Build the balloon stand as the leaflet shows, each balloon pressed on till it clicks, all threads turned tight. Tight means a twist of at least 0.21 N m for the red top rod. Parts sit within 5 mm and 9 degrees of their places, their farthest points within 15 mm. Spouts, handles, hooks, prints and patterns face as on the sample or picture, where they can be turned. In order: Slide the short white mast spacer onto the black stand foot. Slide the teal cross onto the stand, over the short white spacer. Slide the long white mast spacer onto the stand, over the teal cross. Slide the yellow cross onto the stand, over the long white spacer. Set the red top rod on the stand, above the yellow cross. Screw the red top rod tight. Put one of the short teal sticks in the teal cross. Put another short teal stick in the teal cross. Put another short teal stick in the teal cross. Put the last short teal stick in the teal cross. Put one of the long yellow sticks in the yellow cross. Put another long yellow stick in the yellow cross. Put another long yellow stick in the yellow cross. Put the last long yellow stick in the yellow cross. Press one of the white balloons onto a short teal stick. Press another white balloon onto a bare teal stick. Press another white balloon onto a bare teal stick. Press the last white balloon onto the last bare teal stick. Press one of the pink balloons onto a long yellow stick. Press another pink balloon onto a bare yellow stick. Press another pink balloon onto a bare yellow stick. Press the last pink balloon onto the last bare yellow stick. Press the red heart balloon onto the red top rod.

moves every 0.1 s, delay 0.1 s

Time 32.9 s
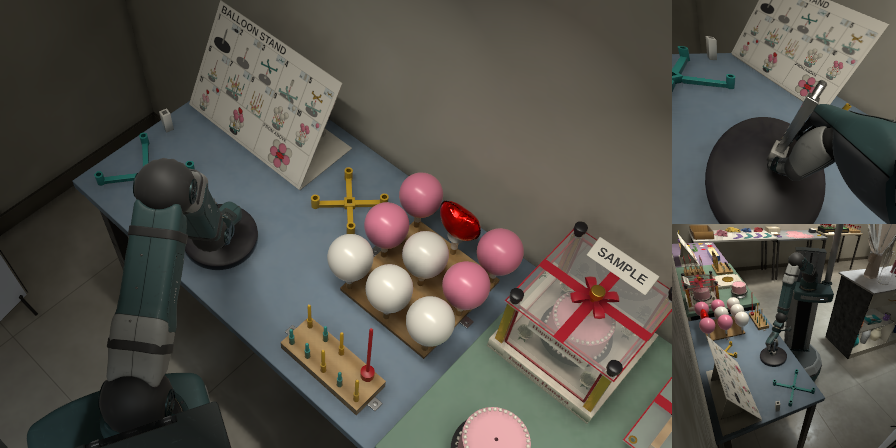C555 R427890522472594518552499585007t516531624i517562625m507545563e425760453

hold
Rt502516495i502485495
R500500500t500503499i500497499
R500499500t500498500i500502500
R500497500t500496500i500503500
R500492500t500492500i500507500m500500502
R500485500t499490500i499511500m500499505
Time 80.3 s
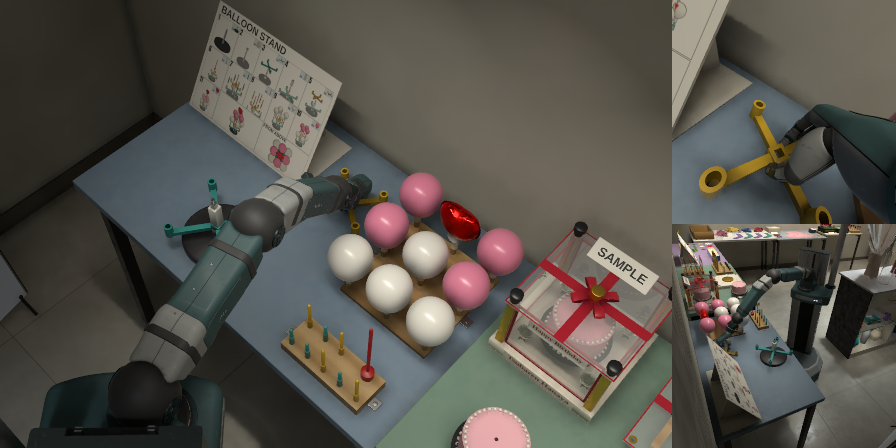C555 R504895547486598513569500572018t515524624i515570625m507544566e460791456

R499499502494487493500
R498500502494487492500
R498500501495487492500
R499500501495487492500
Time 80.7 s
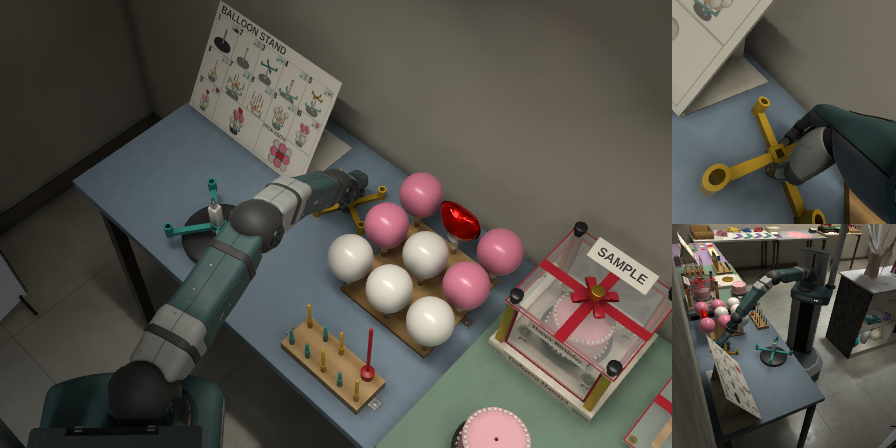C555 R504895548496600503554500584018t516524624i515570625m507544566e459793456

R499499501495487492500
R498500501496487492500
R498500500497490493500
R499500500498495497500
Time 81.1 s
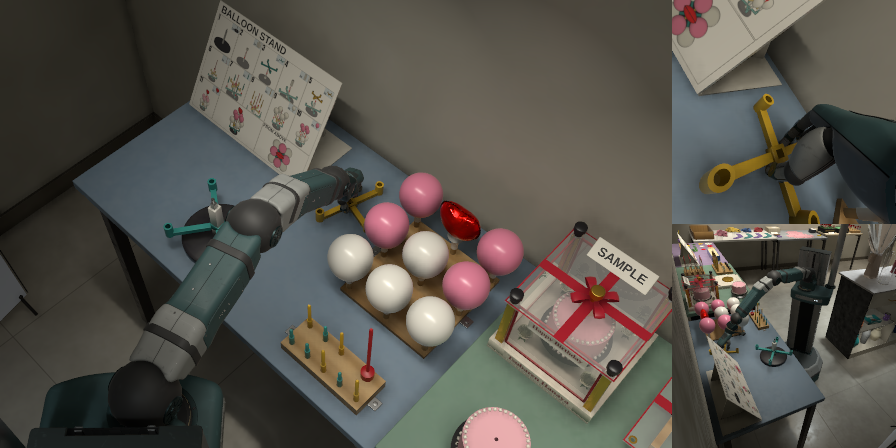C555 R504895548508600497538500593018t516524624i515570625m507544566e458793457

hold
R499500500500500500500
hold
R500500500
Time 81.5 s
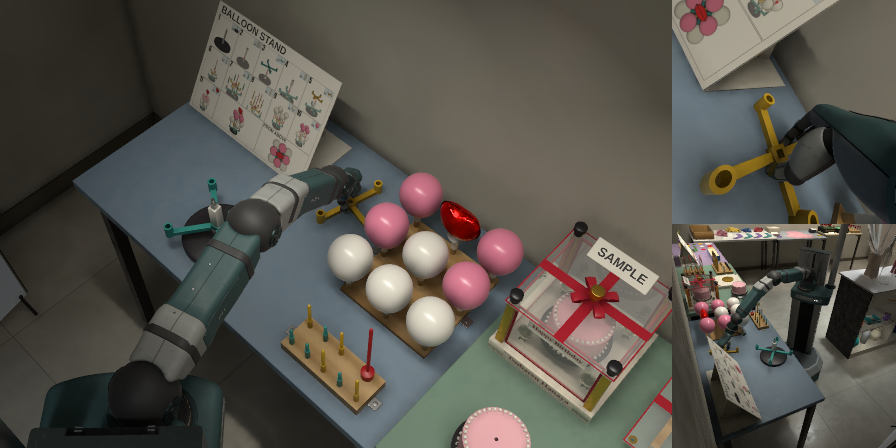C555 R504895548508600497537500593018t515524624i515570625m507544566e458793457

Rt500511498i501490498m500500501
Rt501518496i503483496
Rt501523494i503478494m500501499
Rm500501498
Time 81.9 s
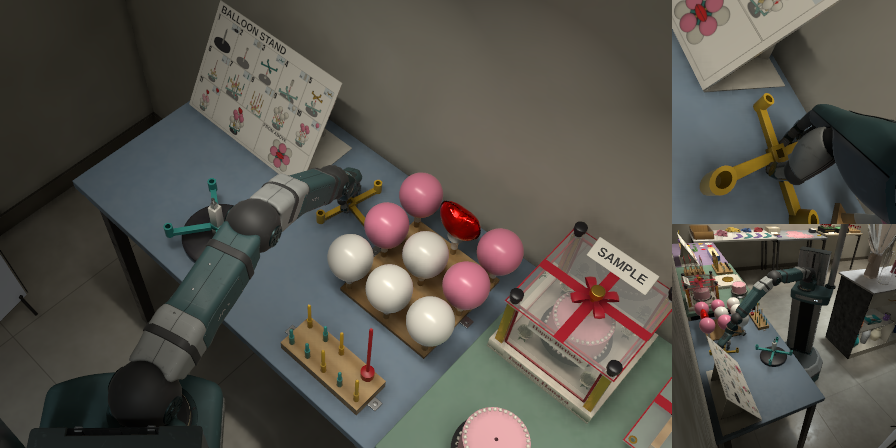C555 R504895548508600497537500593016t515525624i515569625m507544566e458793457

Rt501522493m500500497
Rt502522493m500500498
R500497500
R500493500
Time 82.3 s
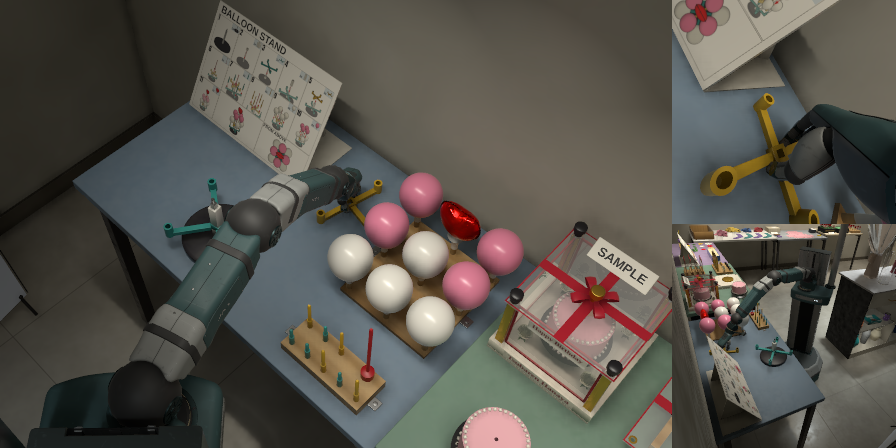C555 R504895548508600497537500593016t515526624i514569625m507544564e458793457

R499485499
R496477498500499500500
R490470497t502523493i504476492m500501499
R482466494500498500500t502528490i505471489
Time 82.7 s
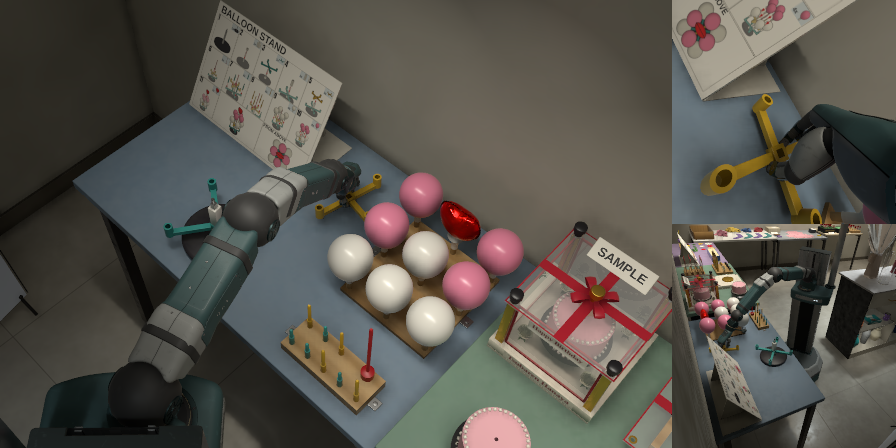C555 R502886547508600497536500593016t515526624i514569625m507545563e457784456

R473465491500497500500t503532488i506467487
R465466488500496500500t504536485i507464484
R459469487499495500500t505540482i508461481
R455472486499494500500t505544478i508457477
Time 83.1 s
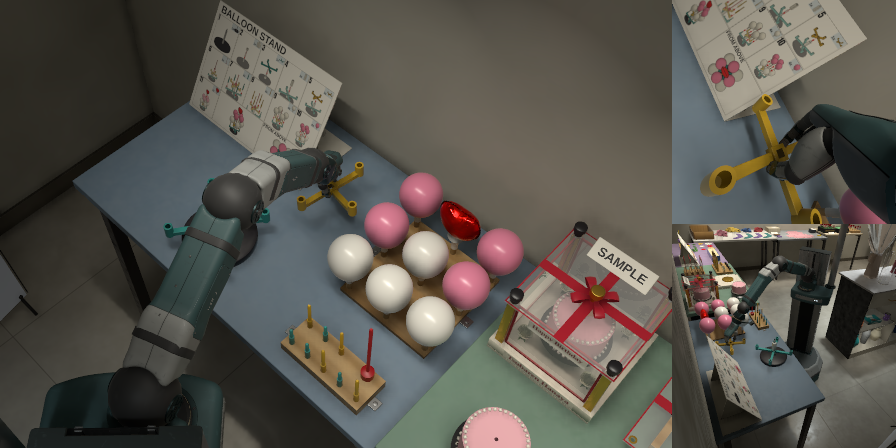C555 R488872542509600498530499595015t515526624i515568625m507545563e449765451

R453474486499494500500
R453475486499494500500i508457477
R453475486499493500500t505542479
R452475486499493500500
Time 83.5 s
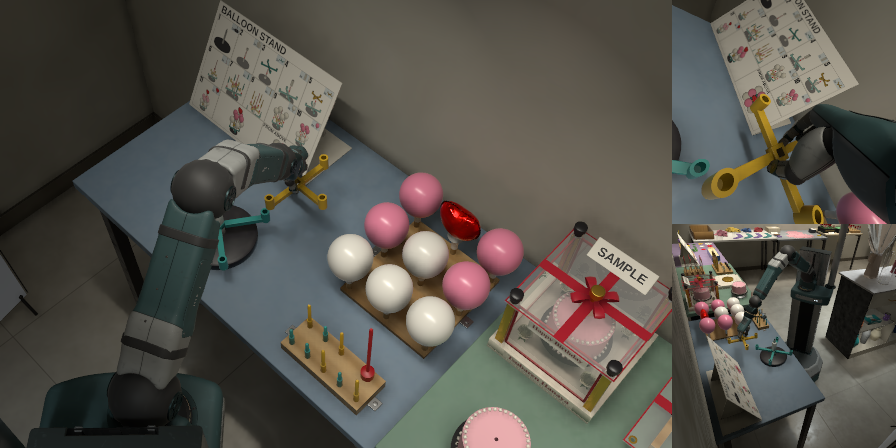C555 R468861536509600499521499598015t515527624i516569625m507545563e440751445

R452475485499493501500
R452475485500493501500
R452476486500492500500
R452477486499492500500
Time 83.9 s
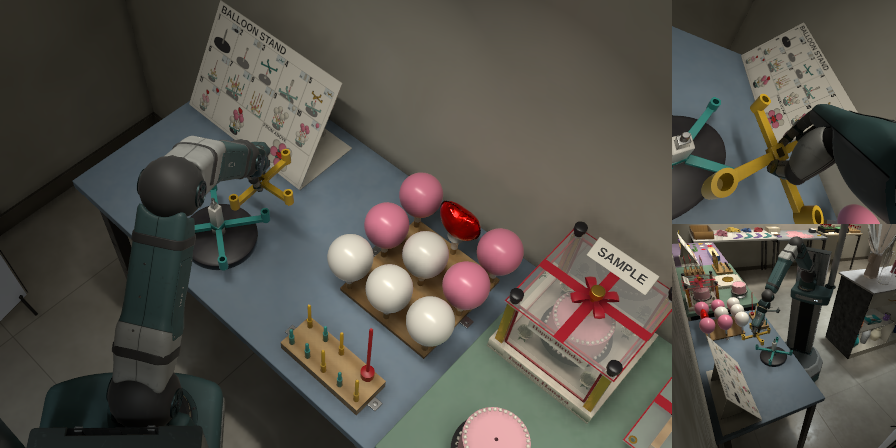C555 R448850530509600500510499600015t515527624i516569625m507545563e430739436

R455482487499492500500
R459488488500493500500
R466496491500494501500
R474503493499496501500
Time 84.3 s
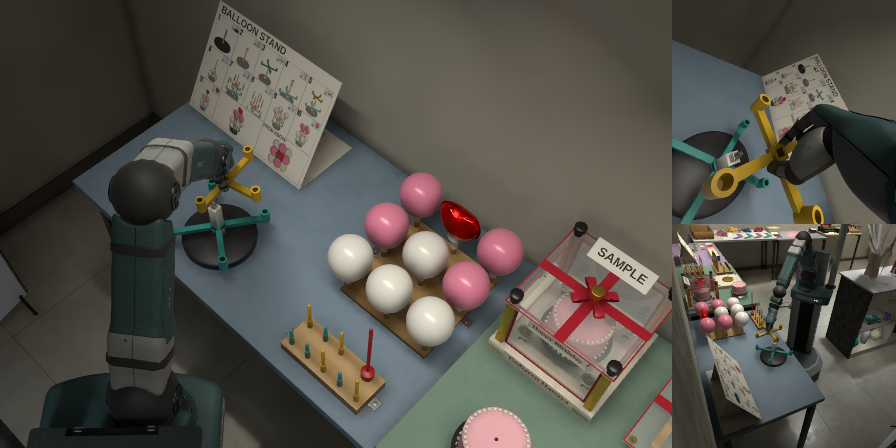C555 R432845524509600501499499600015t515527624i516569625m507545563e423734430

R482511495499497500500
R489517498500498500500
R493519499
R497515499
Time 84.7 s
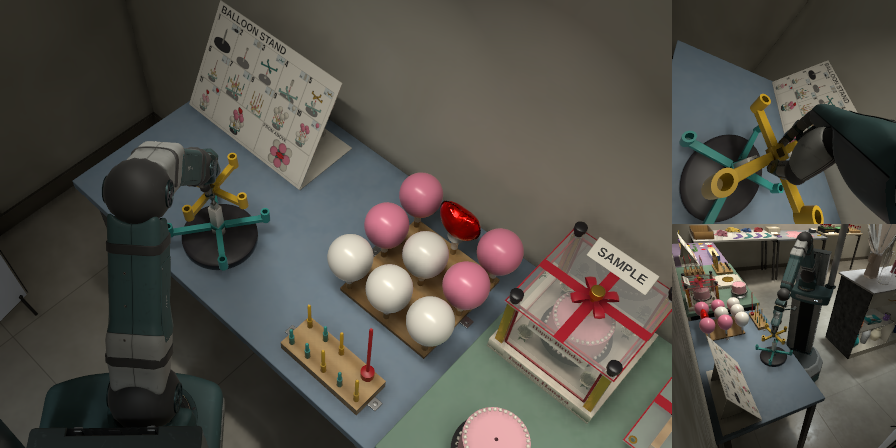C555 R426851523509600500496500600015t515527624i516569625m507545563e422736433

R499509499500500500500
hold
hold
hold
R501501500501501501500t506542479
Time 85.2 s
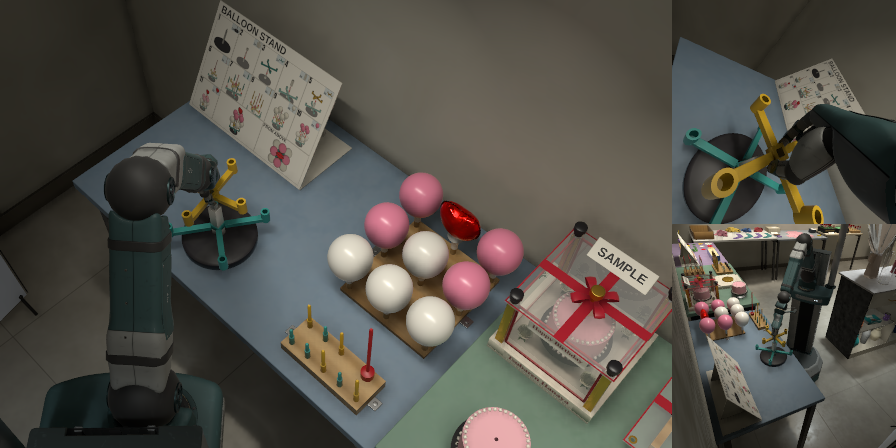C555 R426854523509600500496500600015t515527624i516569625m507545563e422737434

R502503500502502501500
R502505499502503502500
R501505499
R500505500
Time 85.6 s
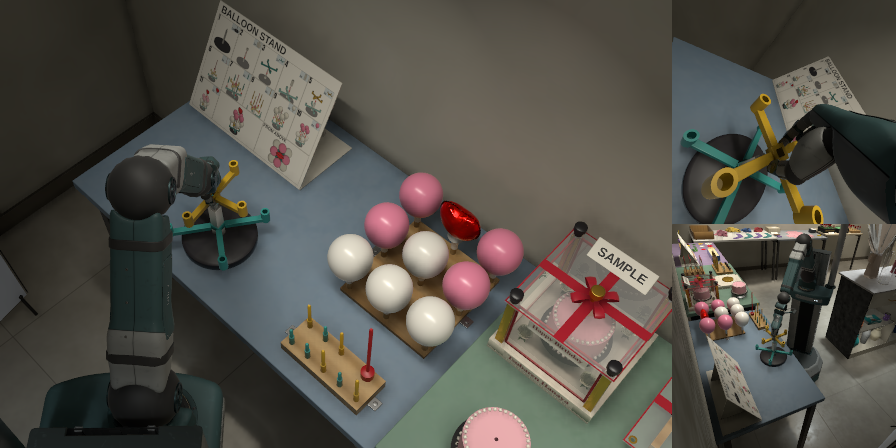C555 R427856523507600503499498600015t515527624i516569625m507545563e422737435

R500506500
R500506500
R500505500
R500505500
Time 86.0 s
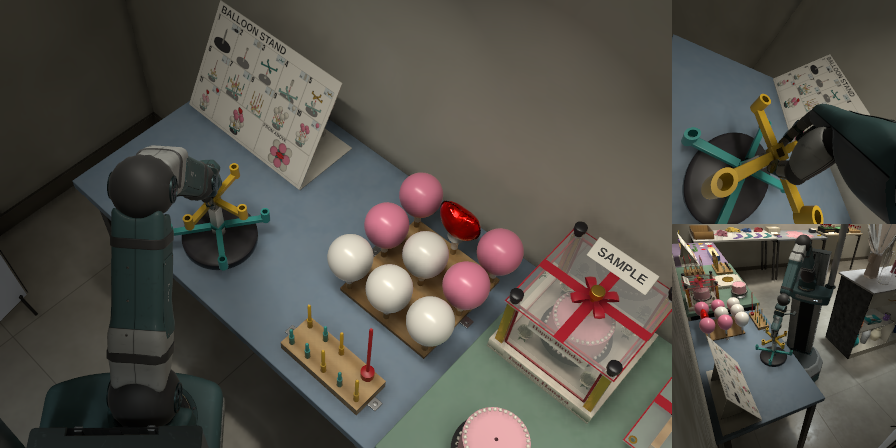C555 R427858523507600502499498600015t515527624i516569625m507545563e422739436

R500505500
R500505500
R500505500
R500505500t507542479
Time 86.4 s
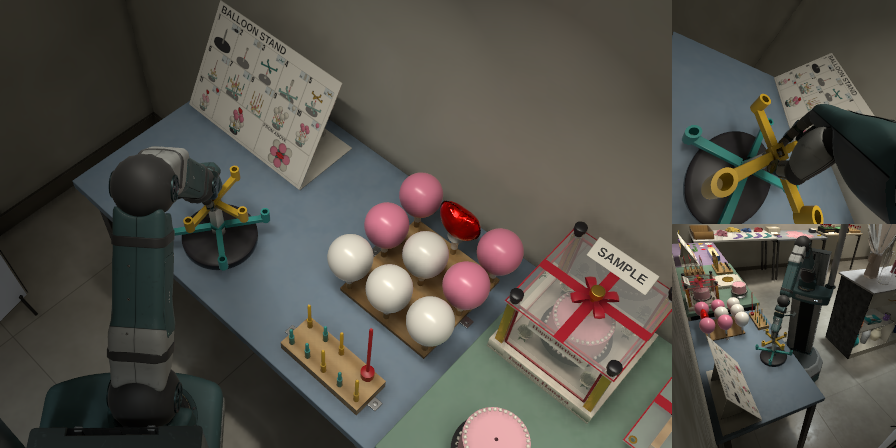C555 R427861523507600502499498600015t515527624i516569625m507545563e423740438

R500504500
R500502500
hold
hold
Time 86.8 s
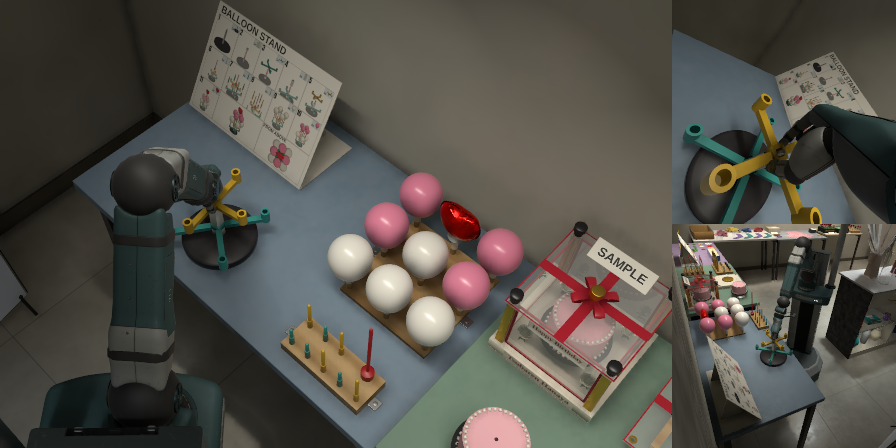C555 R427862523507600502499498600015t516527624i516568625m507545563e423740438

hold
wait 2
R499500500
hold
hold
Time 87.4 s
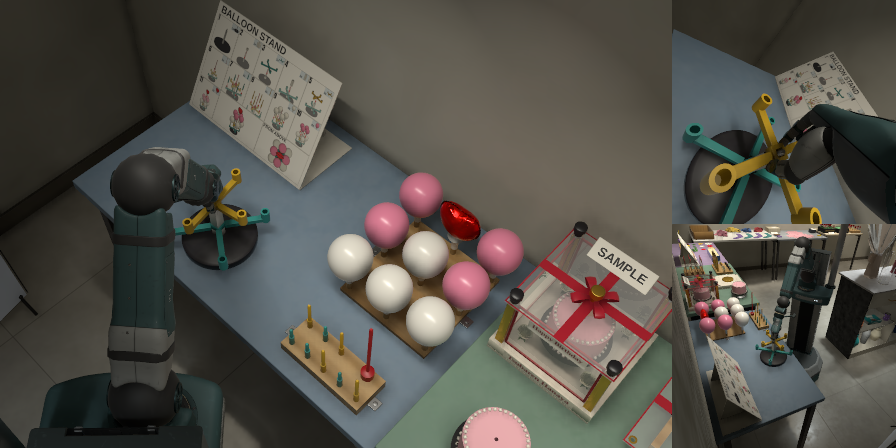C555 R427862523507600502499498600015t516527624i516568625m507545563e423740438

R499502501
R499504501
R499505500
R499504500
